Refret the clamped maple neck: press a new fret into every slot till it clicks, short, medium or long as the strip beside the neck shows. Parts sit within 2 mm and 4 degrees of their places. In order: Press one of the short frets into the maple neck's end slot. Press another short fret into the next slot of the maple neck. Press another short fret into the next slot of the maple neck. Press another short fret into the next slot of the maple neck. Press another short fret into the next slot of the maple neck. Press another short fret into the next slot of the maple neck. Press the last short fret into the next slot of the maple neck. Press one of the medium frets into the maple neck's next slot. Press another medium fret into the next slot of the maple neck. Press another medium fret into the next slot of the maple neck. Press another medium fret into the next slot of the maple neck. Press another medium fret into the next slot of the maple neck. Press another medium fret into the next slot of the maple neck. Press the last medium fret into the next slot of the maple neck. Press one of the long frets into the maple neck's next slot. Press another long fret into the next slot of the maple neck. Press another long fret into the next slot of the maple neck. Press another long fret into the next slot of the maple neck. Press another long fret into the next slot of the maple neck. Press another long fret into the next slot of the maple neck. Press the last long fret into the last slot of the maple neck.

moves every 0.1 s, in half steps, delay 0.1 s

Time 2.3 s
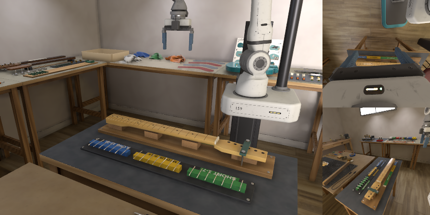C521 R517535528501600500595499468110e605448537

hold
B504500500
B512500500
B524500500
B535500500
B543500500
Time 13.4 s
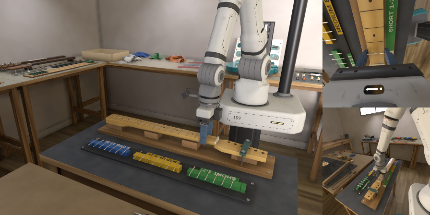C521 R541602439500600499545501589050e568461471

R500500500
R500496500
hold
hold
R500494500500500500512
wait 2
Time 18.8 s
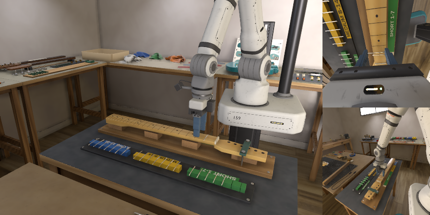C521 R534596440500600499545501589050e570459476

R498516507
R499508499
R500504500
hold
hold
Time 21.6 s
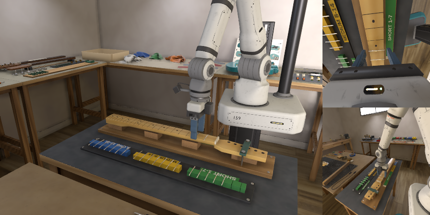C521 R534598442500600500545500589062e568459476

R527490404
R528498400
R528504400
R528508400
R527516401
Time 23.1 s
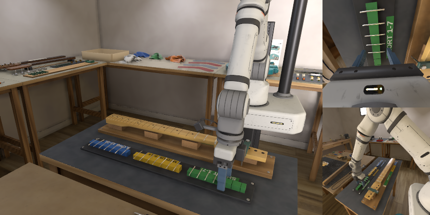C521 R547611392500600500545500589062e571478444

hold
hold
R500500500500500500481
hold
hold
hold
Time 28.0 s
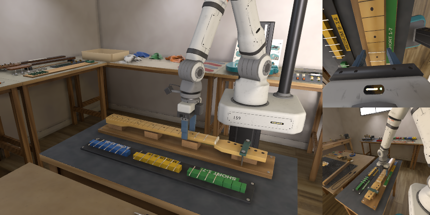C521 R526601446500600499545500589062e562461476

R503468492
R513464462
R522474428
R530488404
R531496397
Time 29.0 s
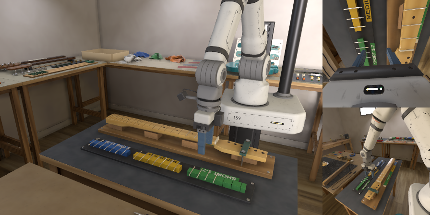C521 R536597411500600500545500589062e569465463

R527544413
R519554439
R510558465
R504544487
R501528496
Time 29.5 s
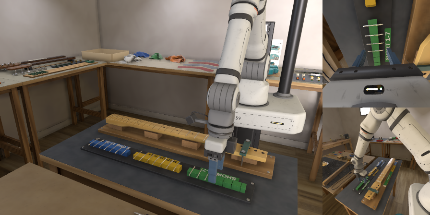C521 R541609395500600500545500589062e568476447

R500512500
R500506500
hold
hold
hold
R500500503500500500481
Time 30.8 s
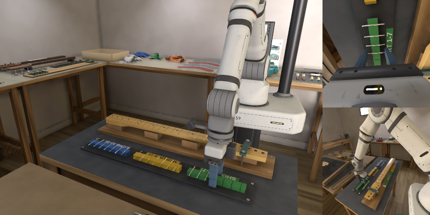C521 R542612395500600500545500589050e567478445

R494458514
R485444537
R475442563
R465450584
R459462598
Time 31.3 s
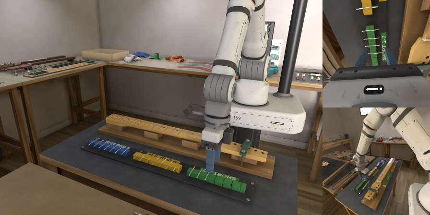C521 R539601401500600499545501589050e569471454

R456472604
R456480607
R456488607
R455494608
R455498608
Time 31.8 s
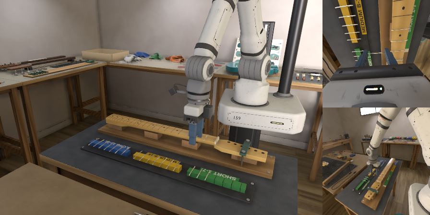C521 R529595427500600499545501589050e566462470

R459506598
R466514580
R478520552
R490520524
R497516506
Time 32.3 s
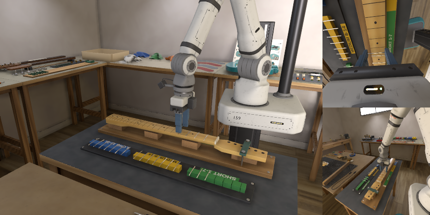C521 R520597448501600499545500589050e561460480

R500508500
R500504500
hold
hold
hold
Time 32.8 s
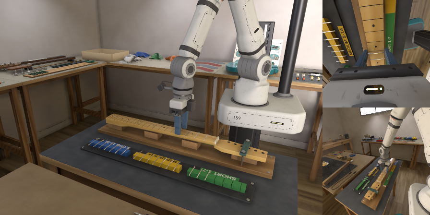C521 R519599449500600500545500589050e560461479

R499506501
R499512501
R499514501
R500512500
R500512500
R500514500
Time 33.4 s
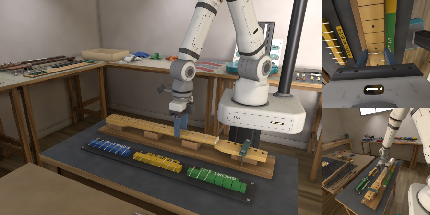C521 R519601449500600500545500589050e558463478

R500516500
hold
R500506500
R500498500
R500496500
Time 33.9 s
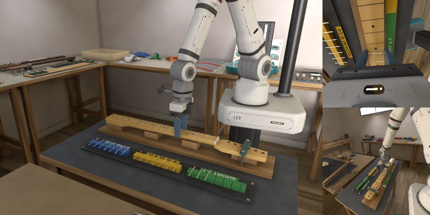C521 R519602449500600499545500589050e558463478

R500494500
hold
hold
R500494500500500500512
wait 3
R500492500
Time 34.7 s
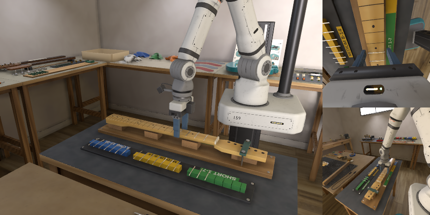C521 R519601449500600499545500589062e558462478

R500474497
R509464477
R521468444
R530482413
R533492399
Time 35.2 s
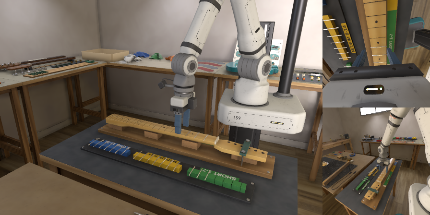C521 R521595445500600499545500589062e563460479

R535500399
R535506396
R535512396
R535518396
R534528400
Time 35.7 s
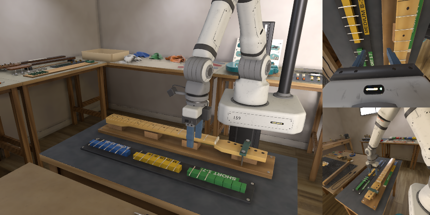C521 R529596419500600500545500589062e566465466

R532540404
R525550423
R516558451
R507552476
R503536492
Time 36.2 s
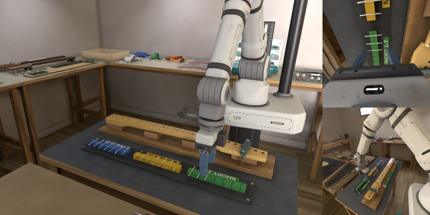C521 R536606398500600500545500589062e566475450

R501518499
R500508503
hold
hold
R500500500
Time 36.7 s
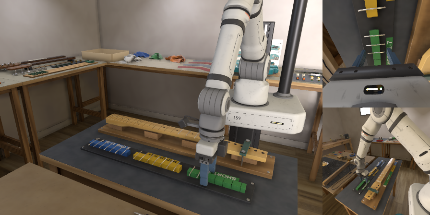C521 R536611397500600500545500589062e564478447

hold
hold
R500500500500500500481
hold
hold
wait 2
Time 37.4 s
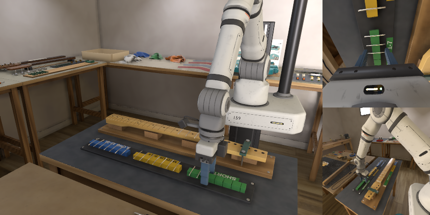C521 R536612397500600500545500589050e564478447

hold
R500492500
R500476503500500500490
R493458515
R484444538503500500500
R474444565504500499500
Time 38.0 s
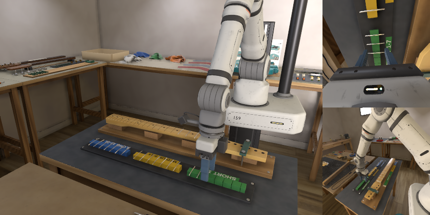C521 R536607398500600500545500589050e565476449

R463452586506500497500
R456464598506500497500
R453474604506500497500
R453482607
R453488607504500499500
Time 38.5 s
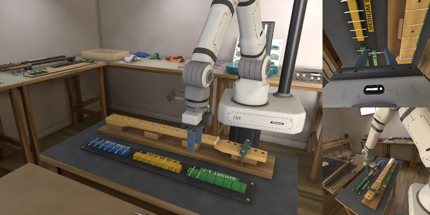C521 R527597419502600503545496589050e564466464

R453494607506500497500
R453500607507500499500
R458506597506500500500
R464514580506500500500
R477518553
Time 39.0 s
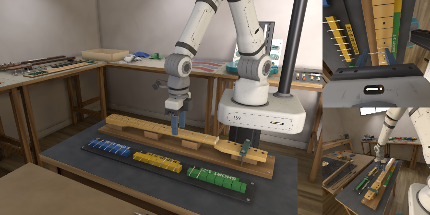C521 R516595445504600506545493589050e559463476

R488520525
R497514506
R500510500
hold
hold
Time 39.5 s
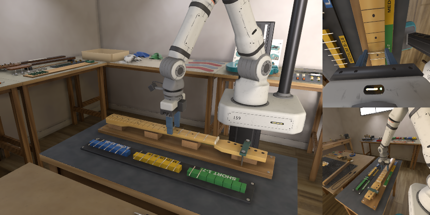C521 R513599452504600508545491589050e555465478

hold
R500500503
R501502504496500501500
R501504504490500504500
R500506503484500507500
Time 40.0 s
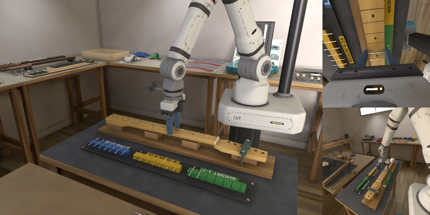C521 R513600452503600507545493589050e555464478

R500508500487500507500
R501510499
R501512499
R500516500
R500516500
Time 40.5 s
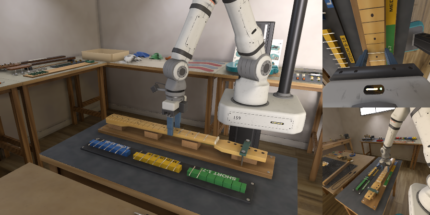C521 R513601452500600500545501589050e555464480

hold
R500506500
R500500500
R500496500
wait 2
R500494500500500500512
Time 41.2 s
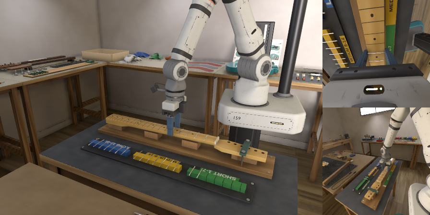C521 R513602452500600500545500589050e555464480

hold
hold
R500498500
R500498500
R501484499
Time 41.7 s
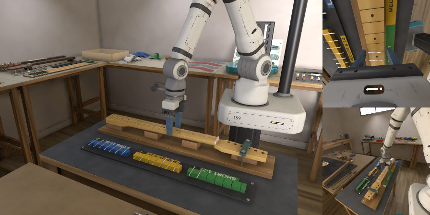C521 R513601452500600500545500589062e555463480

R504468490
R515466461
R525474428
R532486404
R537496397
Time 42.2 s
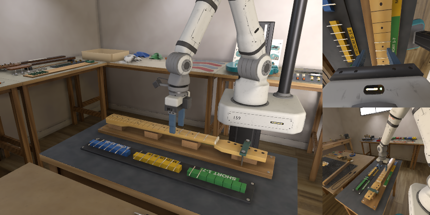C521 R516595443500600500545500589062e560461479

R538504396
R538508396
R537514394
R535522396499500499500
R535534401
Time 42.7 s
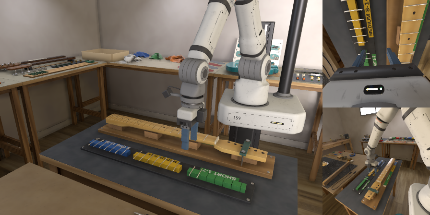C521 R525597417500600500545500589062e563466465

R532544410
R524554435
R513558462
R503544486
R500526497
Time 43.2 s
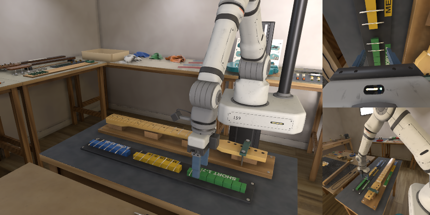C521 R531609400500600500545500589062e563476450

R500512500
hold
R500502500
hold
hold
R499500501500500500481
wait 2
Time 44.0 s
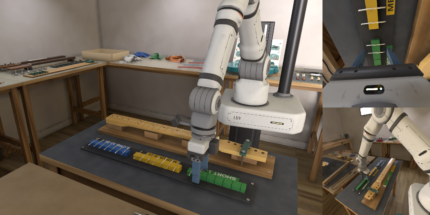C521 R531611400500600500545500589062e561478448

hold
hold
hold
hold
hold
hold
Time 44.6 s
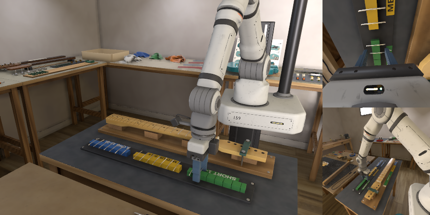C521 R531611400500600500545500589050e561478448

hold
R500490500
R501476501500500500490
R496458515
R484446538501500499500
R471444565504500499500
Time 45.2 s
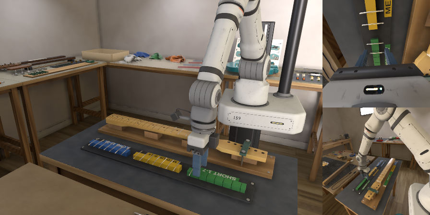C521 R530606402500600500545500589050e563476451

R461452586506500497500
R455464600506500497500
R452474605506500497500
R452482608
R453488607504500499500
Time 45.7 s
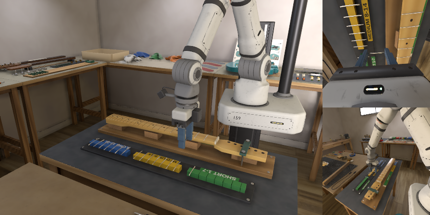C521 R520596424502600503545496589050e561467465

R452496608507500499500
R450500607507500499500
R455508597507500499500
R464514580
R477518553504500499500
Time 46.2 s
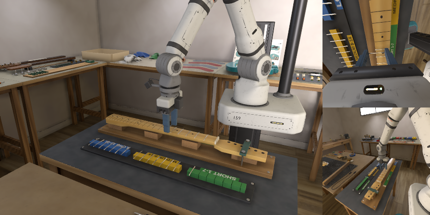C521 R509596450504600507545492589050e555464477

R488518525
R496514507
R500510500
hold
hold
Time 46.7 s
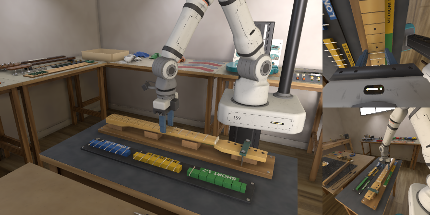C521 R507600455505600509545490589050e551466479

R500500500
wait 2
R500500503499500501500
R501502507494500503500
R500504506489500505500
R500506503486500508500
R500508500489500505500
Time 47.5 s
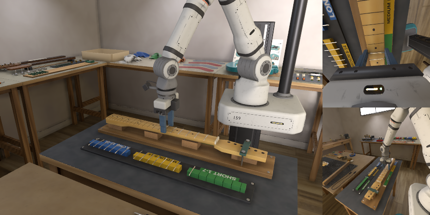C521 R507600456503600505545495589050e552465480

R501510499
R500512500
R500514500
R500516500
hold
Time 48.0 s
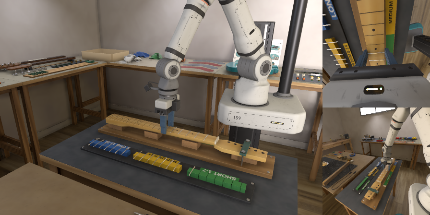C521 R507601456500600499545500589050e551465481

R500506500
R500498500
R500496500
R500494500
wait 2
R500494500500500500512
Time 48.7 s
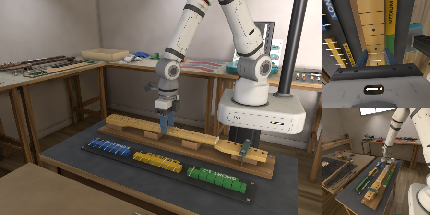C521 R507602456500600500545500589050e552465481

hold
hold
hold
R501492499
R503474497
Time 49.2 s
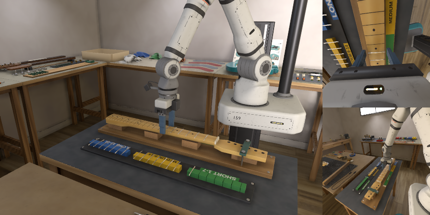C521 R507601455500600500545500589062e552465481

R509464477
R519468445
R531482414
R537492397
R540500394
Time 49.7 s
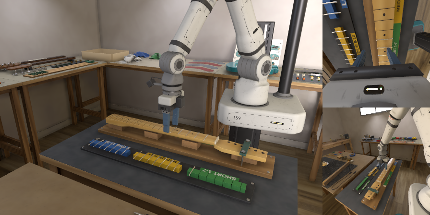C521 R511594443500600500545500589062e557463479

R540506394
R540512394
R538518396
R537528397
R535540401
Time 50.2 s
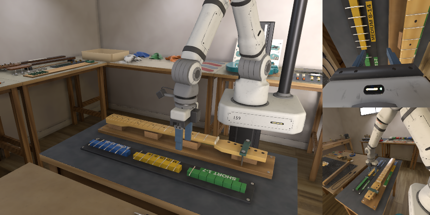C521 R520597417500600500545500589062e561467465

R529550418
R519558448
R509552477
R502536493
R500518500
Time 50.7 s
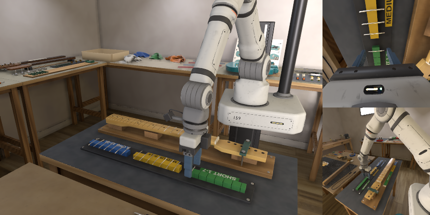C521 R526610403500600500545500589062e559477451

R500508500
hold
R500502500
hold
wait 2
R500498500500500500481
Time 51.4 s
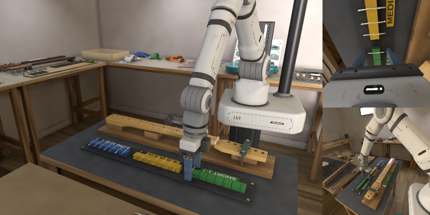C521 R526612403500600500545500589062e559479450

hold
hold
hold
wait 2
R500492503500500500490
R500478503
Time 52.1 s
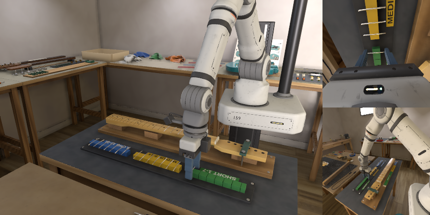C521 R526611403500600500545500589050e559479450

R493460515
R483446537501500499500
R471444565504500499500
R462452587506500497500
R455464600506500497500
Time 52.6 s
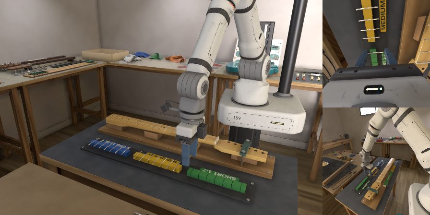C521 R523602409501600501545499589050e560472457

R452474605506500497500
R452482608
R452488608504500499500
R450494607506500500500
R450500607507500499500
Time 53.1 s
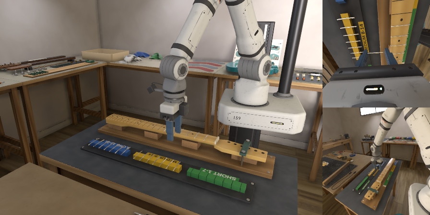C521 R511595435503600504545495589050e556466472

R455506597
R462512582506500497500
R477518553
R490520524
R498516507
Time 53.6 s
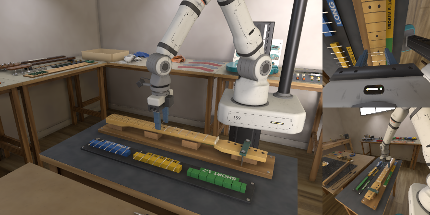C521 R501597457505600508545491589050e550466481

hold
R500504500
hold
hold
hold
